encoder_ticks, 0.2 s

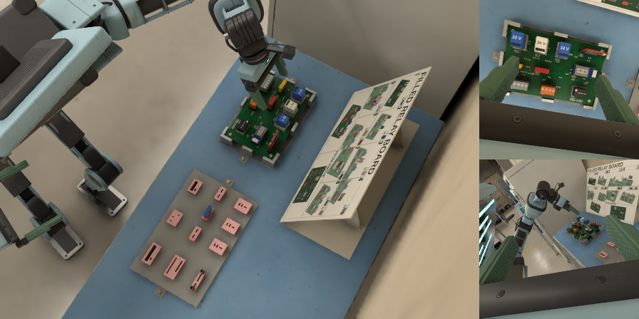R joints 104 31 -8 118 -76 75 24, 417 -124 402, 20 98 -7, 93 -21 -30, 110. L joints 131 74 -69 106 -96 100 42, 513 448 169, 38 8 -92, 21 -98 0, 95. Torso joints 317. Base. Camera 989 -194 1591, -26 29 -92, 74 68 0
3227,2405,1961,3395,1179,2896,2320,110,3539,2890,1262,3257,956,3190,2527,95,317,0,0,2048

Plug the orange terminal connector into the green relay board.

3227,2405,1962,3395,1179,2896,2320,110,3541,2884,1264,3251,954,3193,2524,110,317,0,0,2048
